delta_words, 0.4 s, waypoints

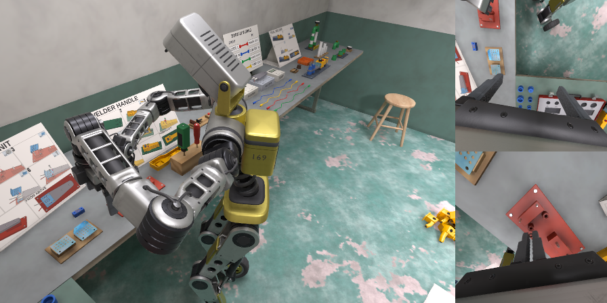R -325 818 813, 1 100 1, -41 0 91, 7. L -292 567 545, 0 100 0, 70 0 -71, 110. Base. Camera 883, 3 59 80, 100 -6 0

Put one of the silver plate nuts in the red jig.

R left 2 down 13 away 1 tipaway 0 close 3 L away 1 tipaway 0 B500500500
